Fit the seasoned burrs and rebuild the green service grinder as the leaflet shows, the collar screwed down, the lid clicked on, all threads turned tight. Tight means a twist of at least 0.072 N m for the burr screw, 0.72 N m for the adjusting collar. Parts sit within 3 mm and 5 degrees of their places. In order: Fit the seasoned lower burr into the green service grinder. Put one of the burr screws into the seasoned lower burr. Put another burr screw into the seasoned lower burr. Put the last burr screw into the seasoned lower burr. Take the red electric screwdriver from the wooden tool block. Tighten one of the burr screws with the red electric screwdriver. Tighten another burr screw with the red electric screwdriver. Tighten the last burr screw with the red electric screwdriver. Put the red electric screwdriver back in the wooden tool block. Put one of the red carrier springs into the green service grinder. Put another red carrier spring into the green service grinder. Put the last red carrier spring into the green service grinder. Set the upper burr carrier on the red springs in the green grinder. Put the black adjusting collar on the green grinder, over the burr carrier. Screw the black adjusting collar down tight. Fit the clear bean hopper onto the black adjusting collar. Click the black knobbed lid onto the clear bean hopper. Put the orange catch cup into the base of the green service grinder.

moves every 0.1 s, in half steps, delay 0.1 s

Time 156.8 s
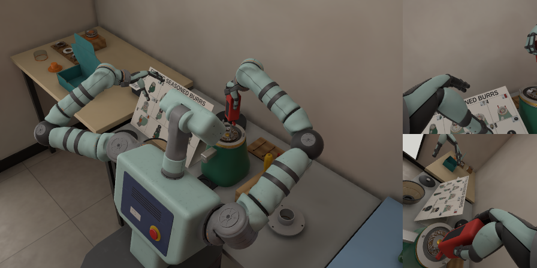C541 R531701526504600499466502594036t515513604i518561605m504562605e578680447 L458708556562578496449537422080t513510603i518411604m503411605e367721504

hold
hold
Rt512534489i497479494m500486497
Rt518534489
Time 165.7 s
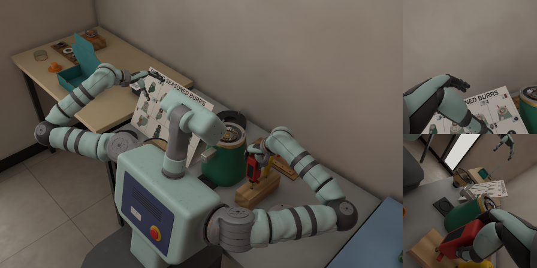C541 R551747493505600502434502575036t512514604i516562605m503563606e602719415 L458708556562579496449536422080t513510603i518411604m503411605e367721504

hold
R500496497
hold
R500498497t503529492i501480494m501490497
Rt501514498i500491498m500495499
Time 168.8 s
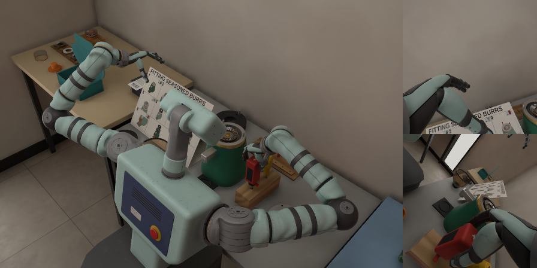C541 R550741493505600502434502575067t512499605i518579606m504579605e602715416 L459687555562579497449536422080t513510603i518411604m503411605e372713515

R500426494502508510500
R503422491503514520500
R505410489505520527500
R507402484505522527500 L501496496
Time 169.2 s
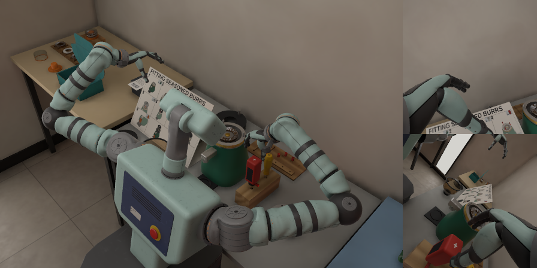C541 R550727492495600504440494580067t512499605i518579606m504579605e602709414 L459687556562579497449536422080t513510603i518411604m503411605e372713515

R505398483507522528500
R505396483505522530500
R507394484505522530500
R505394483505524530500
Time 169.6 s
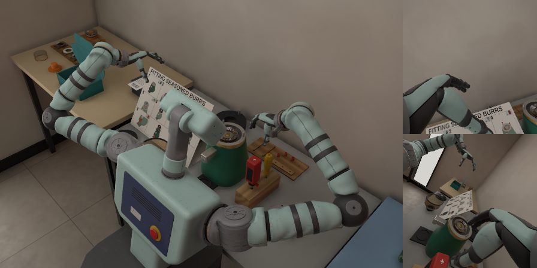C541 R551701489473595512460478589067t512499605i518579606m504579605e601699405 L459687555562579497449536422080t513510603i518411604m503411605e372713515

R505398483505524530500
R505400483507522528500
R504408484507522528500
R502420486505520527500
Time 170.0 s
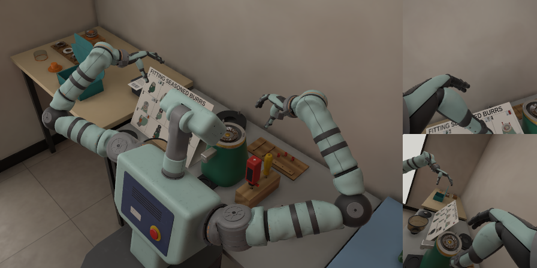C541 R552679486455587522482468593067t512499605i518579606m504579605e599692400 L459687555562579497449536422080t513510603i518411604m503411605e372713515

R502436486505520524500
R501456490505518521500
R501476493505510513500
hold
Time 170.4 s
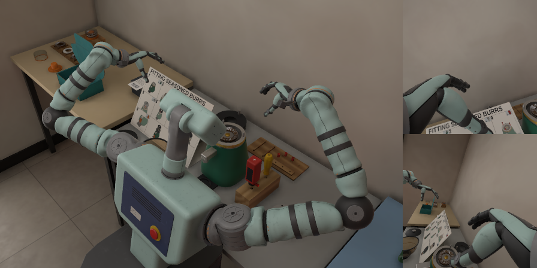C541 R552669484446579530499463593067t512499605i518579606m504579605e598689396 L459687555562579497449536422080t513510603i518411604m503411605e372713515

hold
hold
hold
hold
R500502497499500501500 L500502497
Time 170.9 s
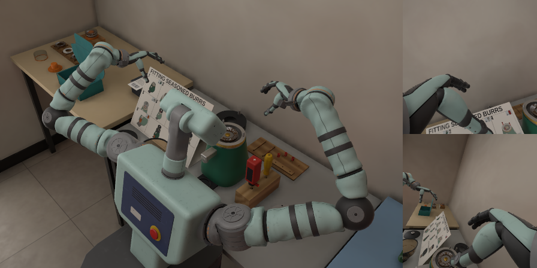C541 R552669484446579531499463593067t512499605i518579606m504579605e598690396 L459687555562579497449536422080t513510603i518411604m503411605e372713515

R501516501e509524514 L503514500e506518505
R504532504e515550525 L504530501e512538511
R506546503e519564526 L504544504499500501500e513554512
R504552501499500501500e519564521 L503552503e510556507
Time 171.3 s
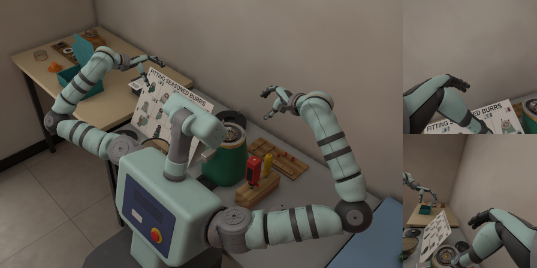C541 R553677486446578530499464593067t512499605i518579606m504579605e601699400 L460694556561579496449536422080t513510603i518411604m503411605e374720517

R500542497e516552515 L500540497e507548501
R497534494e515546514 L497534494e509544503
R497532494e513546515 L497534494e510542504
R500532497e513544518 L500532497e510540504
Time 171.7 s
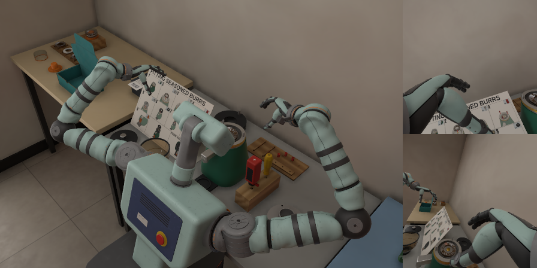C541 R553686486445578530500464593067t512499605i518579606m504579605e604710403 L460704556561579496449536421080t513510603i518411604m503411605e375731517

R500532497e513546518 L501532499e510538504
R497530497e512542517 L500530497e508536500
R496530496e512542517 L497530494e508536497
R496530493501500499500e513544518 L496530493e507538493
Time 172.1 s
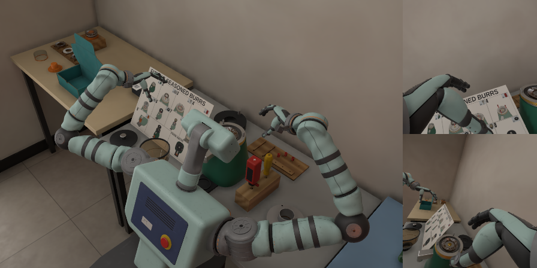C541 R553694486445578529500465593067t512499605i518579606m504579605e607719406 L460712556561579496449535421080t513510603i518411604m503411605e377740516

R494520492e511538521 L496520493501500499500e508532491
R493506490501500499500e506524520 L493506493e507518490
R494496492 L493496493e503504491
R496492493 Le500496497
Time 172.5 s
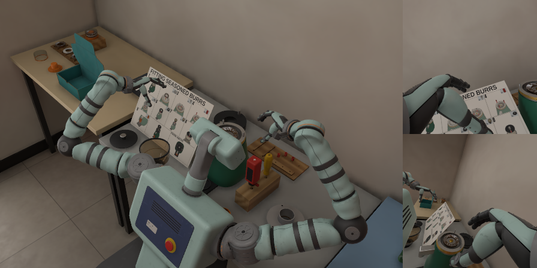C541 R552697485446579530499464593067t512499605i518579606m504579605e608724409 L459715556561579497450536421080t513510603i518411604m503411605e378745514

hold
hold
L503500500
E505490
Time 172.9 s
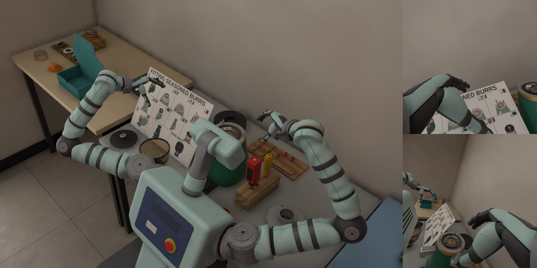C541 R552697484446579530499464593067t512499605i518579606m504579605e608724409 L458714555562579497450536422080t513510603i518411604m503411605e378744513

E518465
E535431
L500498497501500499500 E551400
L500498497 E561382
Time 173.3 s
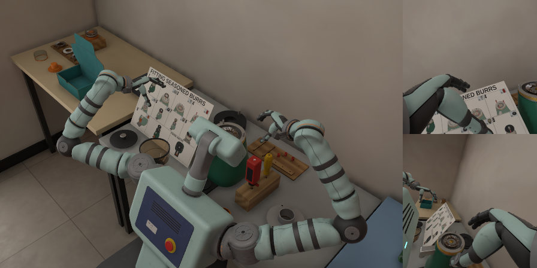C541 R552697484446579530499464593067t512499605i518579606m504579605e608724409 L459714555562579497450536422080t513510603i518411604m503411605e378744514

E562381
E554398
E537430
hold
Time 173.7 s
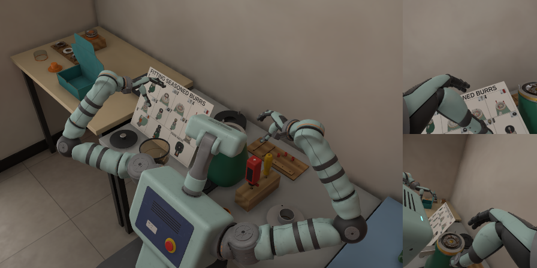C541 R552697484446579530499464593067t512499605i518579606m504579605e608724409 L459714555562578497450537422080t513510603i518411604m503411605e378745514

hold
hold
hold
hold
hold
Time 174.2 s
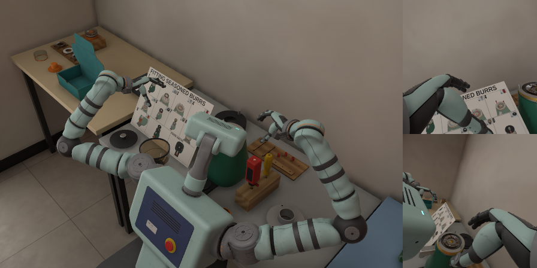C541 R552697484446579530499464593067t512499605i518579606m504579605e608724409 L459714555562578497450537422080t513510603i518411604m503411605e378745514

hold
Ri500501500
Rt500498500i501504500m500502500
Rt500494499i502507499m501505500
Rt501491499i502506499m501509500 L499496498
Rt501492499i501506499m501509500
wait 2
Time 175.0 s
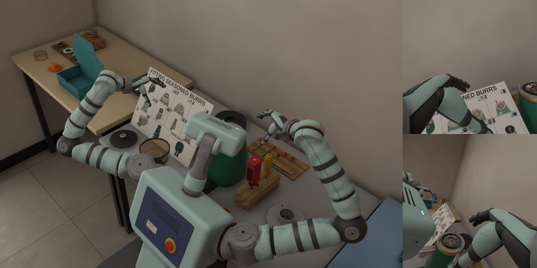C541 R552697484446579530499464593081t513490603i520589604m505590605e608724409 L459714555562578497450537422080t513510603i518411604m503411605e378744514

hold
R500500500m500499500
R509514513497500495500t500506501i500494501m500494500
R519530529495502489500t500511501i500489501m500488500
R526548543494502487500t500512501i500488500m500488500
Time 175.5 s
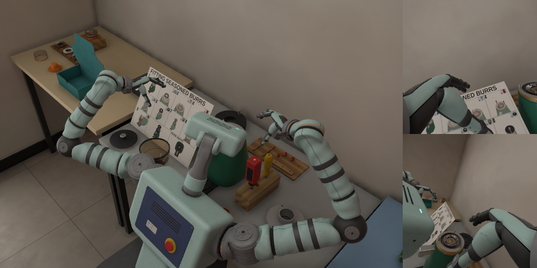C541 R553698486447580529499465594081t513491604i520587605m505588605e609724410 L459714555562578497450537422080t513510603i518411604m503411605e378744514

R530562552492502488500t499512500i500489500m500488500
R532568556492502488500t499512500i500489500m500488500
R535570556495504489500t500512500i500488500m500488500
R534570555495504489500t500512500i500489500m501488500
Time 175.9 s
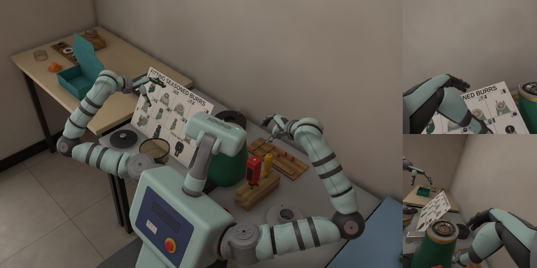C541 R559712497455586525497470595053t513506605i520571606m505572605e610729416 L459714556562578497450537422080t513510603i518411604m503411605e378744514

R532570556494502487500t500504500i501496500m501495500
R533570557494502487500t500508499i500496499m500496499
R533570557495504489500t500501500i500497500m500498500
R535568556495504489500t500503500i500497500m500496500
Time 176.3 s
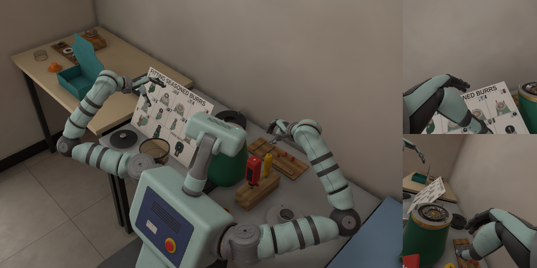C541 R568730512464591521496476597031t513518604i520561605m505561605e611738425 L459714555562578497450537422080t513510603i518411604m503411605e378745514

R534568555494504487500t501508498i500496499m500496499
R532568556494504487500t502520495i499490498m499491497
R531568558494504487500t500501500i500499500m500499500
R532568560494504487500t500504500i500497500m500497500
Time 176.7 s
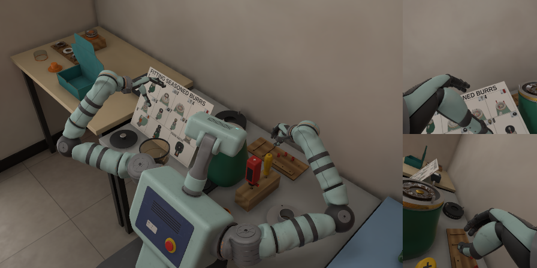C541 R576746525472594517497482598012t514530602i519554604m505554603e610744434 L459714555562578497450537422080t513510603i518411604m503411605e378745514

R534568559494502487500t499490502i501505501m500504502
R534566559493504486500m500503501
R531566558493504486500
R529566559492504484500
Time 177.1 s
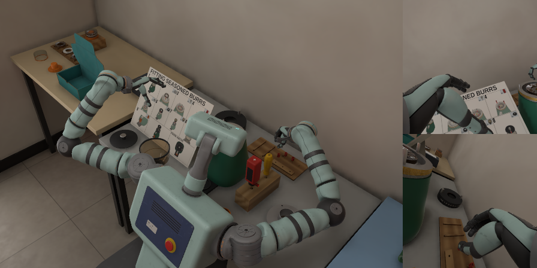C541 R583762539481598511497488599023t513522604i520558605m505558605e607750445 L459714556562578497450537422080t513510603i518411604m503411605e378745514

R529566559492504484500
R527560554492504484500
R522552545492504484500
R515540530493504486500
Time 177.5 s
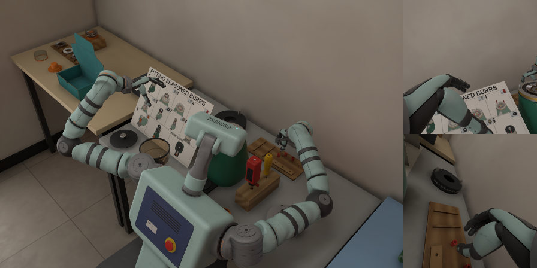C541 R589776550491600505498495600026t513520604i520558605m505558605e602753454 L459714556562578497450537422080t513510603i518411604m503411605e378745514

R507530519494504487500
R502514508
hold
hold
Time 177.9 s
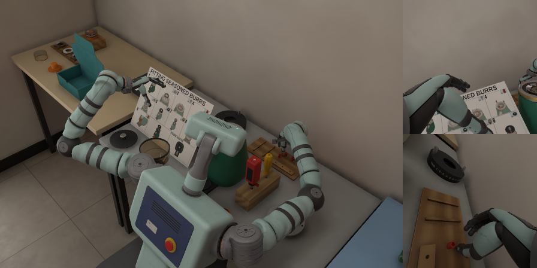C541 R592784555500600500500500600026t513520604i520558605m505558605e597754460 L459714556562578497450537422080t513510603i518411604m503411605e378745513

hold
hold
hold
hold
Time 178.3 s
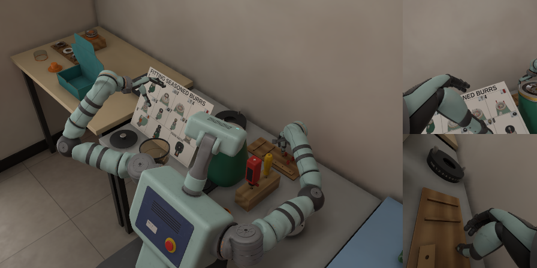C541 R592784555500600500500500600026t513520604i520558605m505558605e597755460 L459714556562578497450537422080t513510603i518411604m503411605e378745514

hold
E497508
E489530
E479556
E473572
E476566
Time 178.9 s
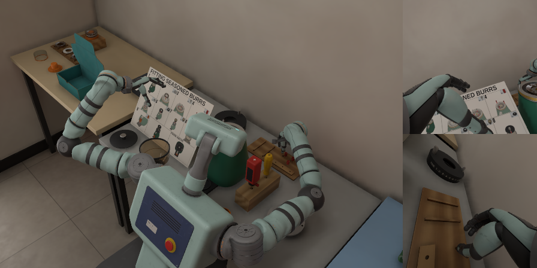C541 R592783555500600500500500600026t513520604i520558605m505558605e597754460 L459714556562578497450537422080t513510603i518411604m503411605e378745514

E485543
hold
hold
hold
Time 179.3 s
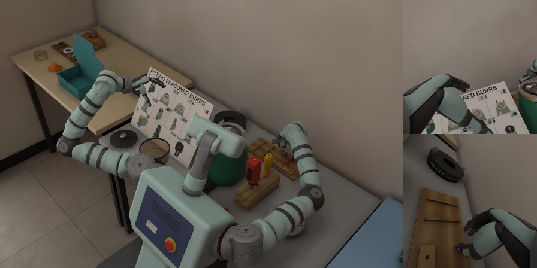C541 R592783555500600500500500600026t513520604i520558605m505558605e597754460 L459714556562578497450537422080t513510603i518411604m503411605e378745514

hold
hold
hold
R510496482500492500500
R522496464500484500500
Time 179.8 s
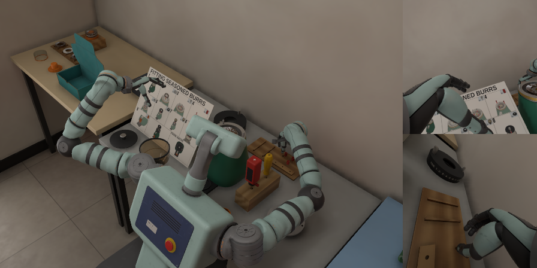C541 R592783554500600500498500600026t513520604i520558605m505558605e598755458 L459714556562578497450537422080t513510603i518411604m503411605e378745514

R530498454502480499500
R530500454500476500500
R526498462500476500500
R518496472500478500500
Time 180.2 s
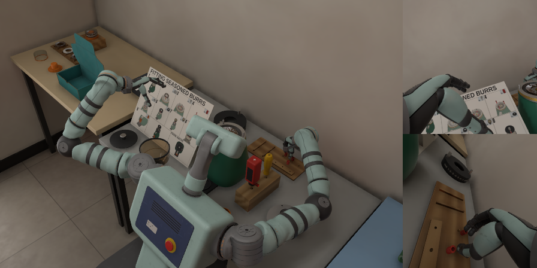C541 R598784546500600500483500599026t513520604i520558605m505558605e602757452 L459714555562578497450537422080t513510603i518411604m503411605e378745514

R510496482500486500500
hold
hold
hold
R496510498498500501500
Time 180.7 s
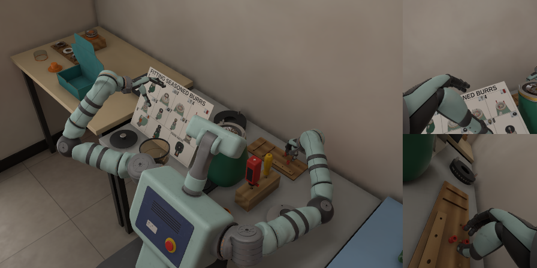C541 R600784543500600501475499597026t513520604i520558605m505558605e604758450 L459714556562578497450537422080t513510603i518411604m503411605e378745514

R491522497
R491522497
R494518494
R494516494
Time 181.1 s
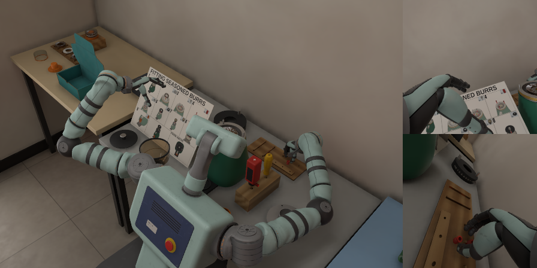C541 R599788543500600500475500597026t513520604i520558605m505558605e604760450 L459714556562578497450537422080t513510603i518411604m503411605e378745514

R495514496
R495506496
R498500497
hold
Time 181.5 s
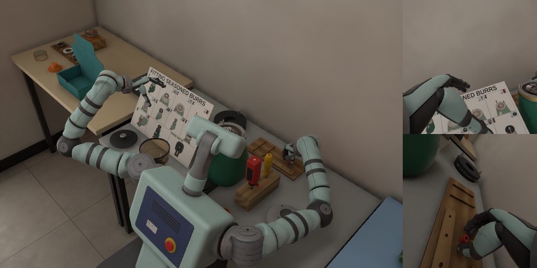C541 R598791543500600500475500597026t513520604i520558605m505558605e604762449 L459714556562578497450537422080t513510603i518411604m503411605e378745514

hold
Rt500502500i500498500m500497500
Rt500504500i500496500m500495500
Ri500496500m500495500
Rt500503500i500495500m500495500
Rt500503500i500495500m500495500
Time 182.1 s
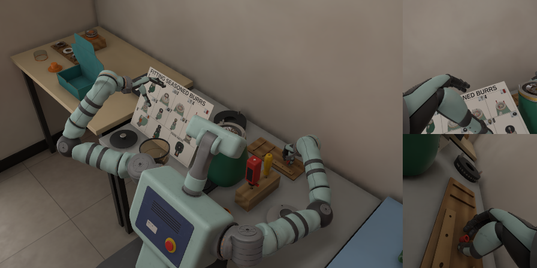C541 R598791543500600500475500597018t513523604i520555605m505553605e604762449 L459714556562578497450537422080t513510603i518411604m503411605e378745514

Ri500495500m500495500
Rt500503500i500495500m500496500
Rt500503500
Rt500503500
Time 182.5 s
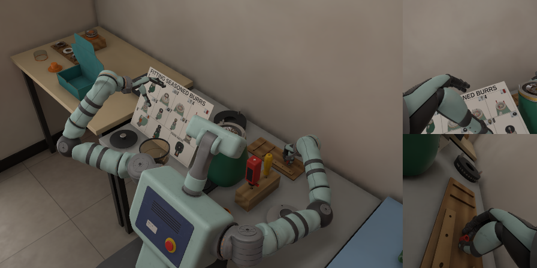C541 R598791543500600500475500597009t513526604i520549605m505548605e604762449 L459714556562578497450537422080t513510603i518411604m503411605e378745514

Rt500504500
Rt500502500i499498500m500498499
Rt500502499i499498499
Rt500503499i499497499m500495499
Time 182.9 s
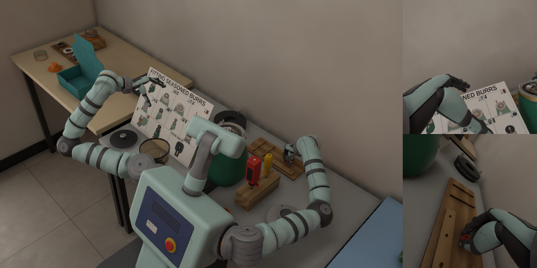C541 R598791543500600500475500597007t513528605i520547605m505548606e604762449 L459714556562578497450537422080t513510603i518411604m503411605e378745514

Rt500504499m500496499
Ri500498500
hold
hold
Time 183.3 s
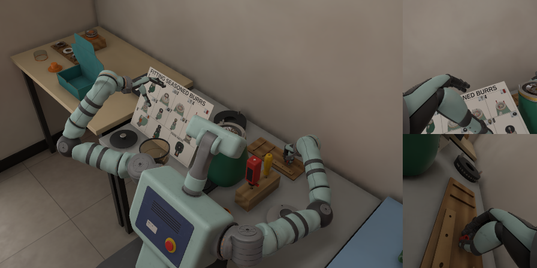C541 R598791543500600500475500597006t513527604i520546605m505546606e604762449 L459714556562578497450537422080t513510603i518411604m503411605e378745514

R501486497
R498476497
R490466499
R481460503
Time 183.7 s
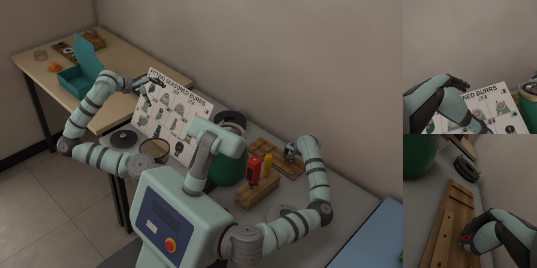C541 R597788542500600500475500597006t513527604i520546605m505546606e604760450 L459714556562578497450537422080t513510603i518411604m503411605e378745514

R462448508499500498500t500505499
R445436511
R435432513
R428430513
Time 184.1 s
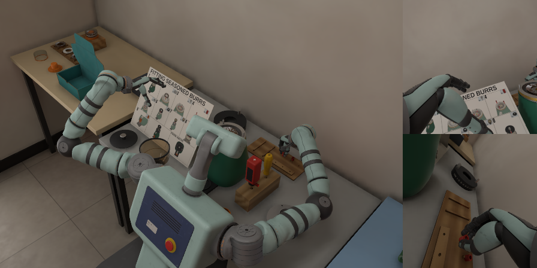C541 R588777545500600499475501597006t513528605i520546606m505546606e601752454 L459714556562578497450537422080t513510603i518411604m503411605e378745513

R427430512
R426432510
R423434509
R423436509
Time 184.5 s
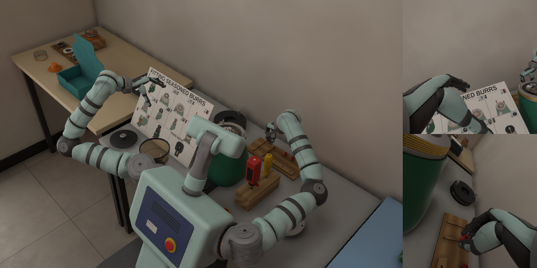C541 R574764548501600499475501597006t513528605i520546606m505546606e597745459 L459714556562578497450537422080t513510603i518411604m503411605e378745514

R422436508501500502500t500505498
R419438504
R418442503
R417442501
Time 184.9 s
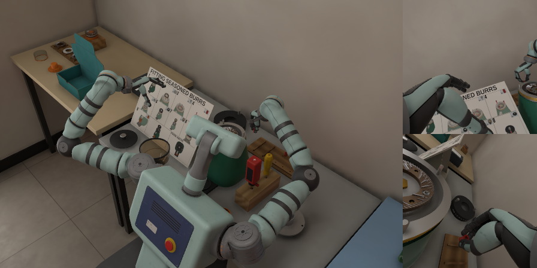C541 R556750550500600499475501597006t513528604i520546606m505546606e589734466 L459714556562578497450537422080t513510603i518411604m503411605e378744514

R416444499
R418448498
R423456495
R432466494
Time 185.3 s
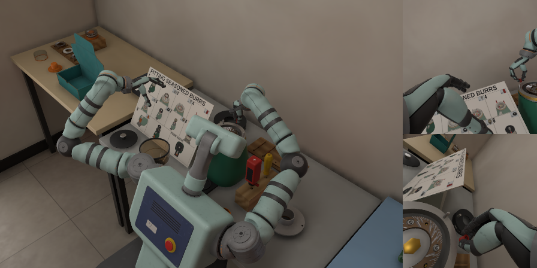C541 R538739551500600499475501597006t513528604i520546606m505546606e579724471 L459714556562578497450537422080t513510603i518411604m503411605e378744514

R448478493
R462490493
R480496494
hold
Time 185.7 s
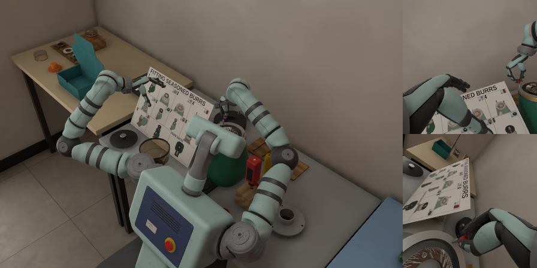C541 R526734550500600499475501597006t513528604i520546606m505546606e572720473 L459714556562578497450537422080t513510603i518411604m503411605e378744514

hold
hold
hold
R502500496
R505504497
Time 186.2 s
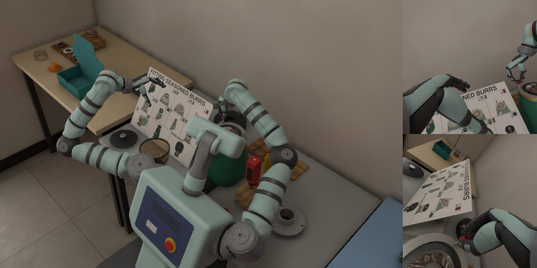C541 R525734550500600499475501597006t513528604i520546606m505546606e571720473 L459714556562578497450537422080t513510603i518411604m503411605e378744514

R505504497
R501504497
hold
R498500497
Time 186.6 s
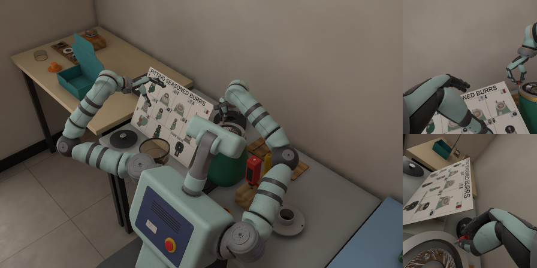C541 R525736550500600499475501597006t513528604i520546606m505546606e572721473 L459714556562578497450537422080t513510603i518411604m503411605e378744514

hold
R500498496
R501498494
R503500493
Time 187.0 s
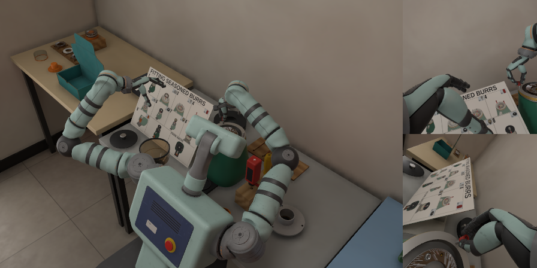C541 R525736550500600499475501597006t513528604i520546606m505546606e572721473 L459714556562578497450537422080t513510603i518411604m503411605e378744514

R502500496
R502500499
R501508497
R498516497
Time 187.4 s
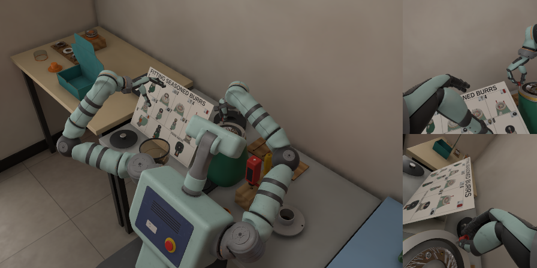C541 R526737550500600499475501597006t513528604i520546606m505546606e573721473 L459714556562578497450537422080t513510603i518411604m503411605e378744514

R498516497
R501512497
hold
hold
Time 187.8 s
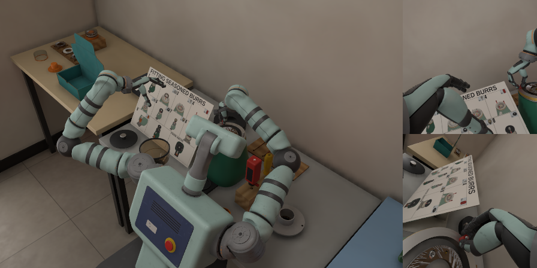C541 R525741550500600499475501597006t513528604i520546606m505546606e574723473 L459714555562578497450537422080t513510603i518411604m503411605e378744514

hold
Rt499502499m500498499
Rt500501500i500499500m500499500
Rt500499500i500501500m500501500
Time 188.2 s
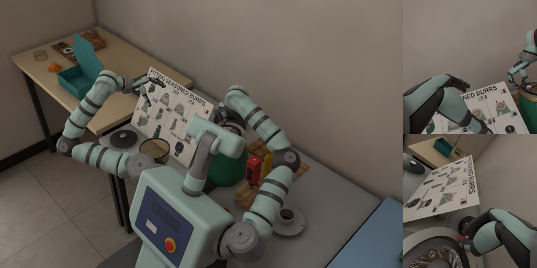C541 R525741550500600499475501597007t513527604i520546606m506546606e574723473 L459714556562578497450537422080t513510603i518411604m503411605e378744514

Rt500499500i500502500m500502500
Rt500498500i500503500m500503500
Rt500497500i500504500m500503500
Rt500495500i500508500m500508500
